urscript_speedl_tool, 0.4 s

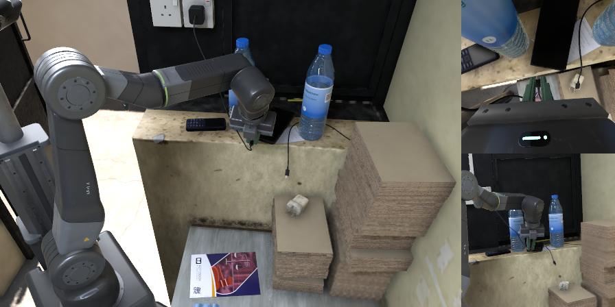R 57 605 791, 4 91 40, 97 6 -23, 10. Camera 1013, 0 64 77, 100 1 0

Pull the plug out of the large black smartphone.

speedl(in_tool([-0.002, -0.108, 0.005, -0.37, 0.16, 0.50]), a=5)
rq_move(255)
